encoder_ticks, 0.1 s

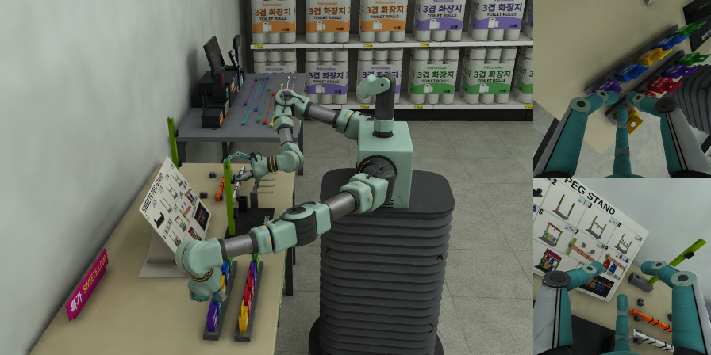R joints 107 17 -122 129 52 -118 -110, 575 -39 224, 98 9 -19, 10 -99 4, 62, tips 0 -39 146, 34 20 147, -34 19 146. L joints 97 59 -106 32 -96 124 -156, 496 558 132, 3 -49 -87, 5 -87 49, 15, tips 0 16 146, 13 -7 146, -13 -8 146. Torso joints 263. Base. Camera 128 1670 1052, 16 -89 -44, -99 -16 -3
3262,2238,664,3513,2643,707,800,62,0,-39,146,34,20,147,-34,19,146,3152,2718,847,2407,950,3459,275,15,0,16,146,13,-7,146,-13,-8,146,263,0,0,2048

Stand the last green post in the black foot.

3292,2327,606,3454,2490,913,695,62,0,-38,147,34,20,146,-33,19,146,3151,2717,847,2406,951,3459,273,15,0,16,147,14,-8,147,-14,-8,147,263,0,0,2048
